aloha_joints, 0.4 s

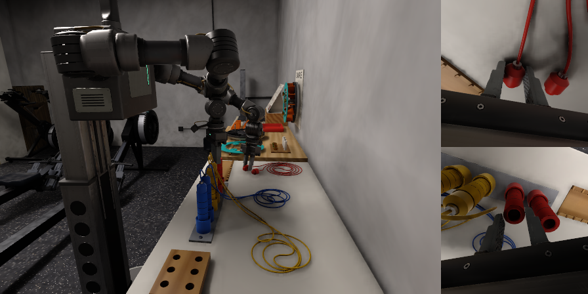R joints 93 -12 -116 98 -64 0 -6, 396 48 157, -1 -1 -100, -42 91 0, 33. L joints 69 31 -104 56 -65 9 -24, 537 336 18, -16 -13 -98, 63 -78 0, 29. Torso joints 836. Base. Camera 473 -924 474, -6 96 -26, 100 5 -2
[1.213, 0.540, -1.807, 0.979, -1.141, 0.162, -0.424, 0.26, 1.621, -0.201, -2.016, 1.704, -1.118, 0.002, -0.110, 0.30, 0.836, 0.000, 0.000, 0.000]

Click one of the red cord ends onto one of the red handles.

[1.230, 0.565, -1.791, 1.038, -1.159, 0.143, -0.399, 0.00, 1.653, -0.191, -1.989, 1.738, -1.135, 0.021, -0.088, 0.30, 0.836, 0.000, 0.000, 0.000]
